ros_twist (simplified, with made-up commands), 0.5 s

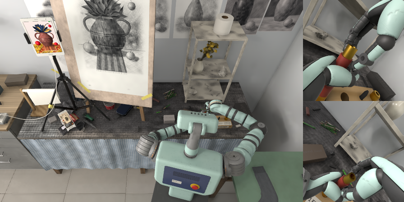R 576 -93 147, 3 -1 -100, 97 26 2, 30, tips 14 17 104, 20 61 106, 5 60 105. L 583 -137 97, 25 -96 -14, -96 -26 6, 0, tips 29 -55 86, 17 -33 55, 4 -32 55. Base. Camera -495 66 1382, 64 16 -75, 25 -97 0

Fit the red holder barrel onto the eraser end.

right_twist: {linear: {x: 0.014, y: -0.054, z: 0.069}, angular: {x: 0.00, y: 0.02, z: 0.03}}
right_gripper: {position: 0.030}
right_thumb: {thumb_x: 0.000, thumb_y: 0.000, thumb_z: 0.000}
right_index: {index_x: 0.000, index_y: 0.000, index_z: 0.000}
right_middle: {middle_x: 0.000, middle_y: 0.000, middle_z: 0.000}
left_twist: {linear: {x: 0.000, y: 0.001, z: 0.000}, angular: {x: 0.00, y: 0.00, z: 0.00}}
left_gripper: {position: 0.000}
left_thumb: {thumb_x: 0.000, thumb_y: 0.000, thumb_z: 0.000}
left_index: {index_x: 0.000, index_y: 0.000, index_z: 0.000}
left_middle: {middle_x: 0.002, middle_y: -0.003, middle_z: -0.001}
cmd_vel: {linear: {x: 0.000, y: 0.000}, angular: {z: 0.000}}
